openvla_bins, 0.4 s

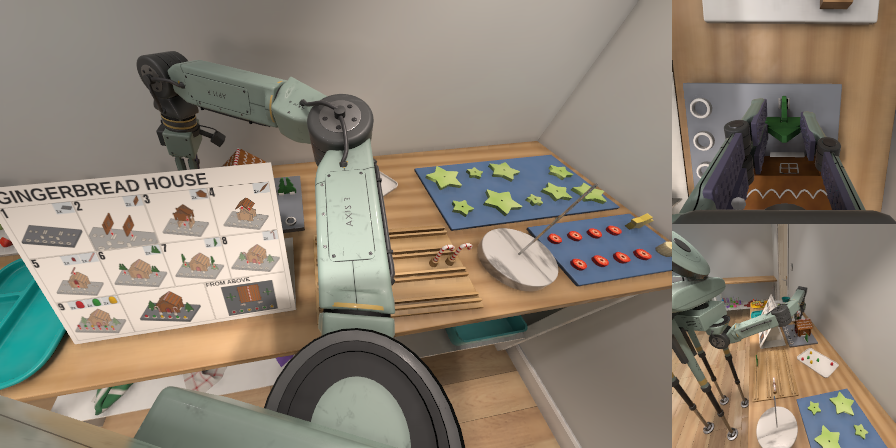R -372 -120 613, -23 65 72, -16 -76 63, 32. Base. Head 13 50. Camera 1343, 0 -64 -77

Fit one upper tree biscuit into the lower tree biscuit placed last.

128 136 139 128 128 128 62 128 128 128 128 128
